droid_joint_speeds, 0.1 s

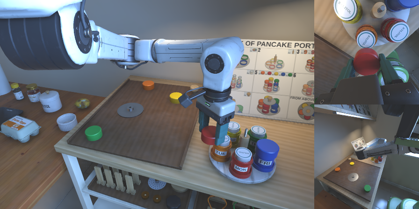R joints -15 67 93 122 -69 -99 -65, 554 -253 117, 0 0 -100, -65 -76 0, 56. Torso joints 506. Base. Camera 51 -287 531, 79 31 -54, 33 -94 -5

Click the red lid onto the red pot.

[0.68, 0.05, -0.23, -0.45, -0.07, -0.01, -0.19, 0.45, -0.022, 0.000, 0.000, 0.00]
